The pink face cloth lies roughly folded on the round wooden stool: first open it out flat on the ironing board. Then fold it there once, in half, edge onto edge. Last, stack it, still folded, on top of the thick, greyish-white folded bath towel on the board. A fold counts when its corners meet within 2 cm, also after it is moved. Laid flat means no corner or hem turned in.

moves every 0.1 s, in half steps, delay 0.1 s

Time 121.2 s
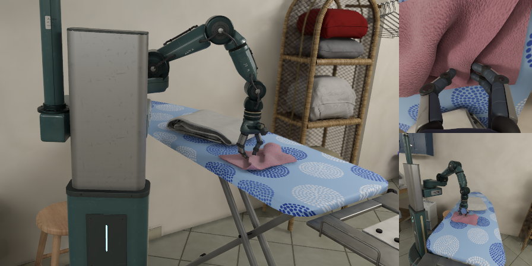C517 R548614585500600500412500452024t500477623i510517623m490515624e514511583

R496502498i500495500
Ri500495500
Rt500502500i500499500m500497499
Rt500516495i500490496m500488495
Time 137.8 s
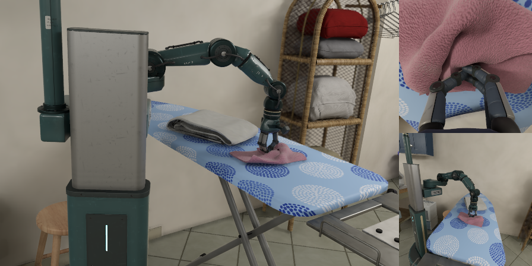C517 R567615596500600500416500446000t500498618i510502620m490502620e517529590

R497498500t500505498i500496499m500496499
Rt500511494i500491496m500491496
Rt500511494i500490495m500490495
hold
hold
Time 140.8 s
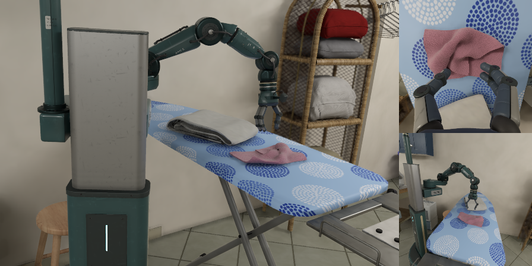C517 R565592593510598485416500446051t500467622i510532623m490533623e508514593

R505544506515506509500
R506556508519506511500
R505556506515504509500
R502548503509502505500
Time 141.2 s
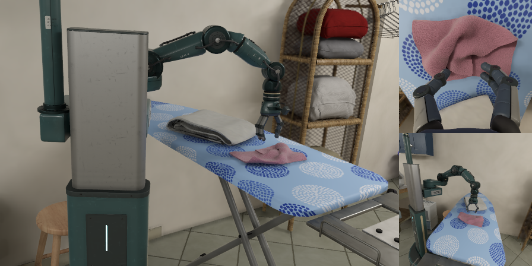C517 R567603594502600496414500449052t500466622i510533623m490533623e515522590

R500540503507502502500
R500536503504502502500
R500532500
R499528498
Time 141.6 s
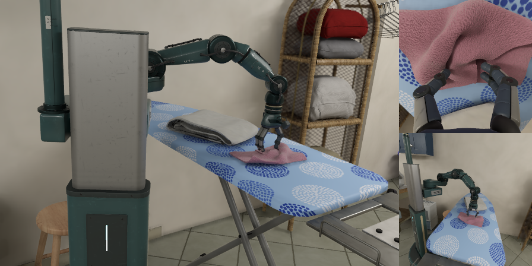C517 R567612595499600500413499450052t500466622i510533623m490533623e518528589

R497516500
hold
Rt500499501
hold
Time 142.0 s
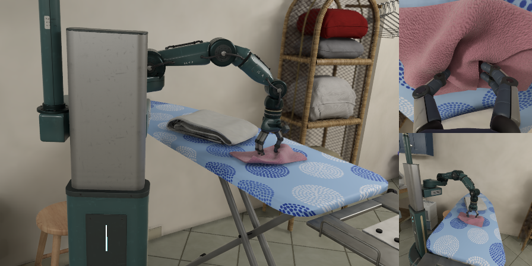C517 R568614595501600500413501450051t500467622i510533623m490533623e518529589

Rt500504501i500496500m500496500
Rt500505501i500495500m500495500
R497506500m500495500
R498506501t500505500i500495500m500495500
Rt500505500i500495500m500495500
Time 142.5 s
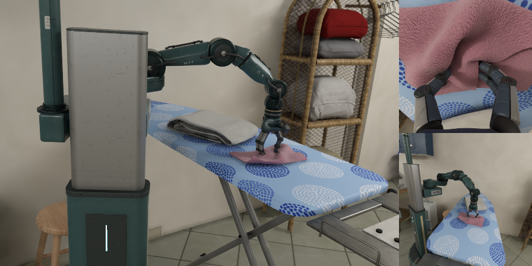C517 R568614595501600500413501450046t500469622i510529623m490529623e518529589

R497506500t500505500i500495500m500495500
R497506500t500505500i500495500m500495500
R497506500t500505500i500494500m500495500
R497506500t500505500i500494500m500495500
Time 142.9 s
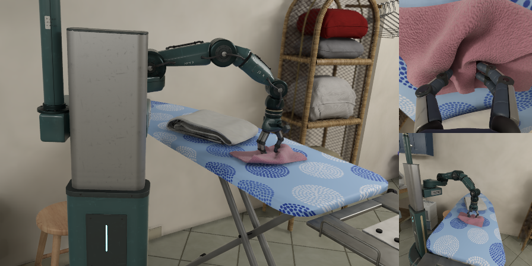C517 R569614596501600500413501450039t500471622i510525624m490524623e518529589

R497506500t500505500i500494500m500495500
R497506500t500505500i500494499m500495500
Ri500494499m500495500
R497506500t500500501i500494500m500495500
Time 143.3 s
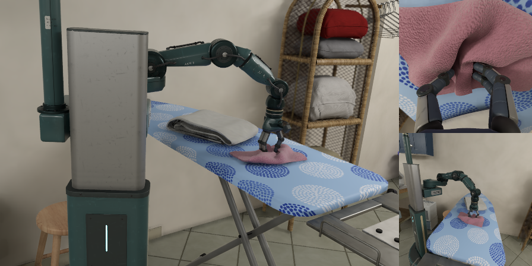C517 R569614596501600500413501450030t500474622i510519623m490517623e519530589

Rm500495500
R497506500t500499500i500494500m500495500
R498508501i500493499m500495500
R501508502i500492499m500495500
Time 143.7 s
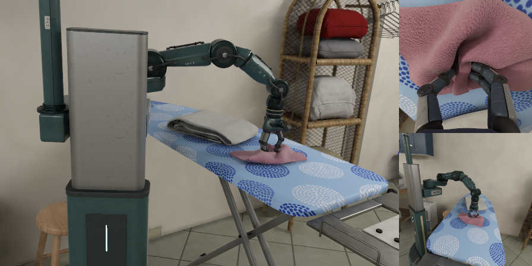C517 R569614596501600500413501450026t500474622i510516624m490512623e519530589

Ri500494499m500499500
R500506500t500512497i500488495m500491496
Rt500524492i500479490m500482491
R497504500t500532485i500474485m500477486
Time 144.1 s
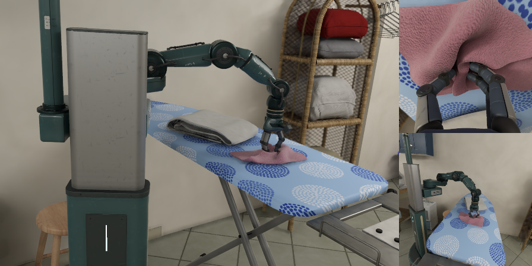C517 R570614597501600500413501450015t500478620i510510623m490505622e519531589

R489496496500500500500t500526487i500479489m500482490
R484484492m500482490
R480478490503500498500i500480489
R480476487502500496500t500523488i500480489
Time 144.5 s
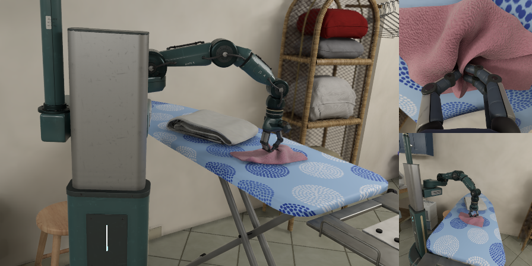C517 R568612596501600500413501450002t500486619i510505621m490501620e517527589

R482478486500500497500i500479488m500482489
R484482489502500499500t500524487
R491488495502500499500m500481489
hold
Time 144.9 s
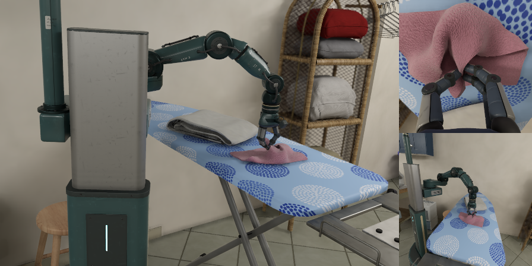C517 R565609594503600502413503450002t500486619i510504621m490501620e514522588

Ri500479488
Rt500525486m500481488
hold
Ri500479487
R496498495m500481488
R494492482500498497500
